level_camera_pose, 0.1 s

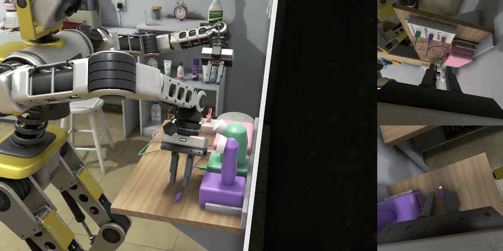R -11 564 800, -13 91 -40, -95 0 31, 24. L 96 453 1243, -16 64 -75, 98 -1 -22, 27. Base. Camera 1438, 1 45 89, 100 -2 0
R497641450487591460405500531024 L524613561484564425598499478027 B500500500

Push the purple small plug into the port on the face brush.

R497642450
